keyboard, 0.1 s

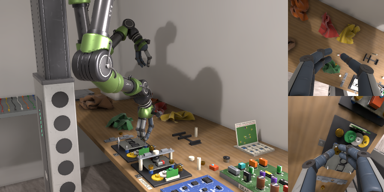R -1 466 1225, -5 100 -8, -58 -10 -81, 8, tips 0 -11 145, 12 14 146, -12 14 147. L 4 190 1677, 22 96 17, 70 -3 -71, 20, tips 0 20 146, 12 -18 147, -12 -18 147. Base. Camera 1330, 0 22 98, 100 2 0

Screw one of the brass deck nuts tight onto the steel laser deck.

R> x8 L> x1
